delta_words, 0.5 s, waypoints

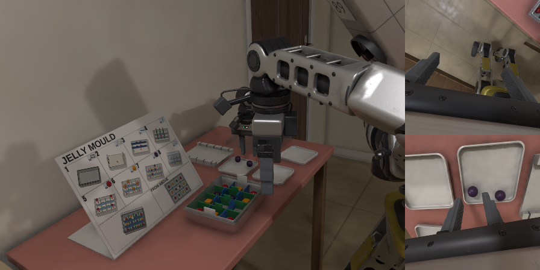R 120 584 1220, 0 100 0, -90 0 44, 34. L 99 332 605, 0 100 0, 29 0 96, 110. Base. Camera 647, -3 38 92, 100 8 0

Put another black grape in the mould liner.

R left 1 down 36 tipaway 0 L right 0 B500500500
